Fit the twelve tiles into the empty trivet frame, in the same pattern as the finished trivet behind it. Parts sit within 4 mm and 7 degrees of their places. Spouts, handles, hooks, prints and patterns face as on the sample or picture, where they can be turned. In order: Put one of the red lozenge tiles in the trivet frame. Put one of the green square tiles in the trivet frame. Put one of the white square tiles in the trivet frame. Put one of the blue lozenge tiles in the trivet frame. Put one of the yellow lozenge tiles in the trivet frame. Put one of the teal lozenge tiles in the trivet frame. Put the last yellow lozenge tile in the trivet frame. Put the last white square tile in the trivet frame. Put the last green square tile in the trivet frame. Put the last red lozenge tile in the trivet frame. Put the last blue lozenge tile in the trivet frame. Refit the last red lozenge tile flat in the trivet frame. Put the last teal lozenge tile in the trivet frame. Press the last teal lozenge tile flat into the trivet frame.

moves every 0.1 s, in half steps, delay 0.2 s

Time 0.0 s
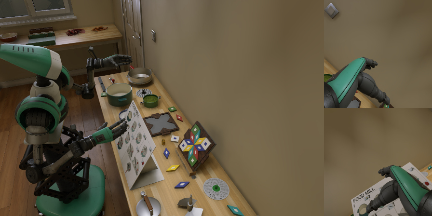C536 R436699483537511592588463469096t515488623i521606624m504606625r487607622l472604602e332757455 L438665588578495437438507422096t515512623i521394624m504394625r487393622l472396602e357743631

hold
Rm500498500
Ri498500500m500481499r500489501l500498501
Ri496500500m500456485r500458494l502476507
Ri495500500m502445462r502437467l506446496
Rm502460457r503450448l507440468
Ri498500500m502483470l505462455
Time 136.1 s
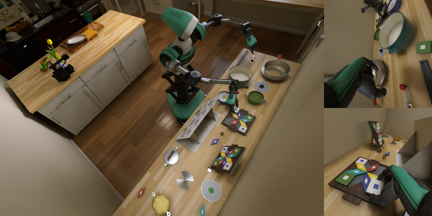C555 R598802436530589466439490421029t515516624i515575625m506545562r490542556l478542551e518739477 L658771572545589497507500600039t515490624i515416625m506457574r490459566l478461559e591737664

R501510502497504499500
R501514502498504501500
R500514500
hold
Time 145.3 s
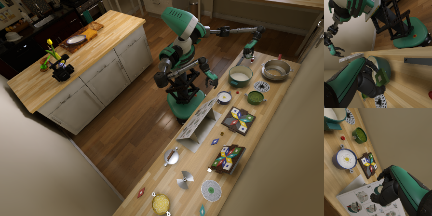C555 R549752461482589459592500460029t515517624i515577625m506544574r490540566l479539560e456713459 L650774558513591461598493518028t515483624i515424625m506455562r490458556l478458551e606748627

hold
L501498497
L500498500
L500498500499500498500
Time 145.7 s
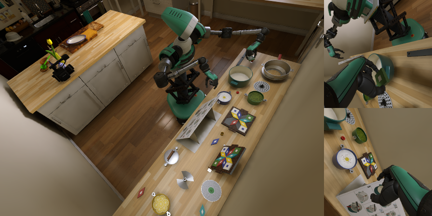C555 R549752461482589459592500460029t515517624i515577625m506544574r490540566l479539560e456713459 L652773551512591461599492511028t515483624i515424625m506455562r490458556l478458551e608745617

B501500497
B503498490
B505495478
B508492466
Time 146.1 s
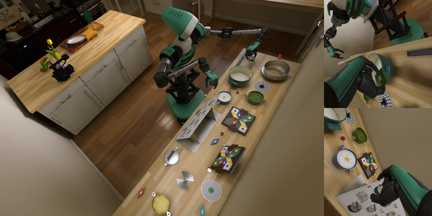C555 R549752461482589459592500460029t515517624i515577625m506544574r490540566l479539560e456713459 L652773551513591460599491511028t515483624i515424625m506455562r490458556l478458551e608746617

B511490454
B514488444
B516486436
B518484429
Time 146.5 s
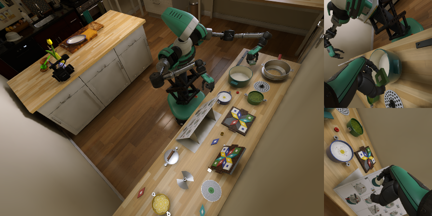C555 R539752453478589461588500452029t515517624i515577625m506544574r490540566l479539560e446713458 L649773533509591459600491502028t515483624i515424625m506455562r490458556l478458551e611746603

B519483423
B519482419
B519482417
B520481417
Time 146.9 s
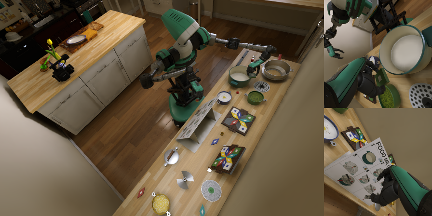C555 R515752437471589466576500436029t515517624i515577625m506544574r490540566l479539560e424713460 L638773493501591458598491482028t515483624i515424625m506455562r490458556l478458551e615746569

B520482418
B519483422
B517484428
B515485436
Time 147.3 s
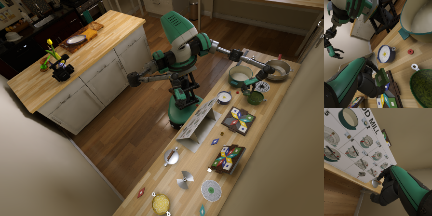C555 R481752424464589474559500419029t515517624i515577625m506544574r490540566l479539560e399713468 L615773451491591459591491460028t515483624i515424625m506455562r490458556l478458551e610746530

B513487444
B511490453
B509493464
B506496477
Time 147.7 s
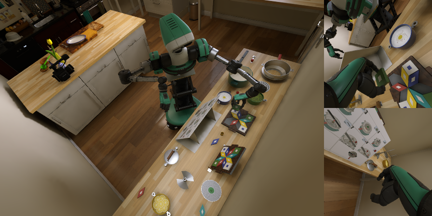C555 R453752420459589481543501410029t515517624i515577625m506544574r490540566l479539560e381713479 L589773421484591462582491443028t515483624i515424625m506455562r490458556l478458551e599746500

B503498489
hold
hold
hold
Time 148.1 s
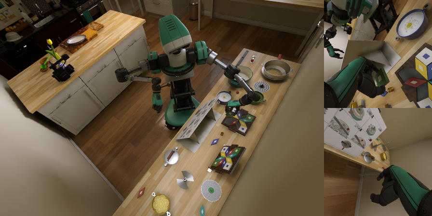C555 R442752420458589484536501407029t515517624i515577625m506544574r490540566l479539560e374713485 L578773410481591463577491437028t515483624i515424625m506455562r490458556l478458551e594746489

hold
hold
L501510502t502485497r500499500
L504522502e506502508
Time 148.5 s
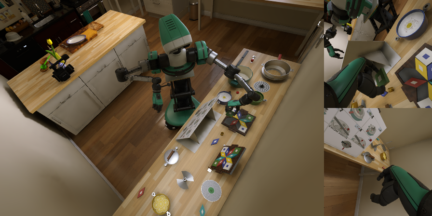C555 R442752421458589484536500407029t515517624i515577625m506544574r490540566l479539560e375713484 L578773411481591463578491437028t515483624i515424625m506455562r490458556l478458551e594746489

L505538504e509504510
L507552503e508510512
L504570502
L504580502500498500500
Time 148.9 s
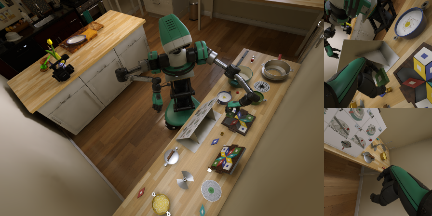C555 R442752420458589484536500407029t515517624i515577625m506544574r490540566l479539560e375713484 L578777411481591463578491438028t516483624i515424625m506455562r490457556l478458551e595746490

L503580501
L503570501
L501554502
L498540501
